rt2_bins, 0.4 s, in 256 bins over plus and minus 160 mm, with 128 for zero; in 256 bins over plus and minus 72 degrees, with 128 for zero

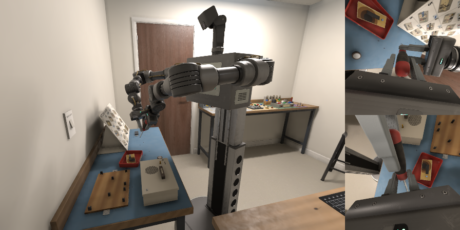R 422 -223 177, -4 56 -83, 100 7 0, 25. L 419 -187 216, 4 -66 -75, -15 -75 65, 39. Base. Camera 762 637 518, -52 -81 -27, -84 54 0

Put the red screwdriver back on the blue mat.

0 128 125 124 128 128 128 254 127 131 131 128 128 128 135 128 128 128
